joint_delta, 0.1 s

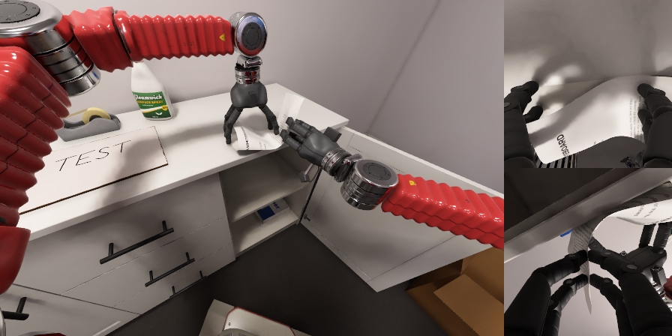R joints 90 40 -87 123 -13 -38 23, 618 35 874, 73 69 -1, -63 66 41, 0, tips 19 -6 147, 18 6 147, -18 7 148, -18 -7 148. L joints 127 31 -104 86 -71 87 -7, 616 150 838, 1 -3 -100, 51 -86 3, 126, tips 18 71 147, 18 -71 146, -18 -70 146, -18 78 144. Torso joints 197. Head 16 44. Camera 190 23 1119, 69 20 -70, 28 -96 0

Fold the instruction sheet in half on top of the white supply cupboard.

R515492488511504459472501t500533477i500456465m500456465r500545465 L498494492497496508504499t500500500i500500500m500500500r500477507
